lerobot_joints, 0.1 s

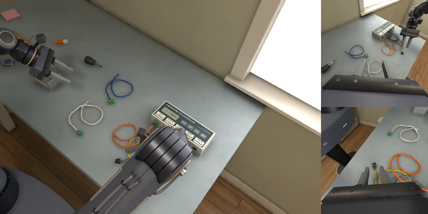R joints 3 47 -7 96 -154 -63 -139, 424 -112 56, -31 64 -70, 89 45 0, 30. L joints 70 27 68 110 3 35 108, 485 206 217, 44 -63 -64, -82 -58 0, 46. Torso joints 497. Camera 53 -392 969, 55 27 -79, 55 -83 9
{"right_j1.pos": 3.0, "right_j2.pos": 46.7, "right_j3.pos": -7.1, "right_j4.pos": 95.7, "right_j5.pos": -154.3, "right_j6.pos": -63.2, "right_j7.pos": -139.0, "right_grip.pos": 28, "left_j1.pos": 69.8, "left_j2.pos": 26.5, "left_j3.pos": 67.5, "left_j4.pos": 110.2, "left_j5.pos": 3.1, "left_j6.pos": 34.7, "left_j7.pos": 107.8, "left_grip.pos": 42, "t1.pos": 496.6}

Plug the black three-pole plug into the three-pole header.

{"right_j1.pos": 2.5, "right_j2.pos": 47.3, "right_j3.pos": -7.5, "right_j4.pos": 96.1, "right_j5.pos": -153.7, "right_j6.pos": -62.5, "right_j7.pos": -139.6, "right_grip.pos": 28, "left_j1.pos": 69.7, "left_j2.pos": 26.6, "left_j3.pos": 67.5, "left_j4.pos": 110.2, "left_j5.pos": 3.1, "left_j6.pos": 34.6, "left_j7.pos": 107.8, "left_grip.pos": 42, "t1.pos": 497.1}
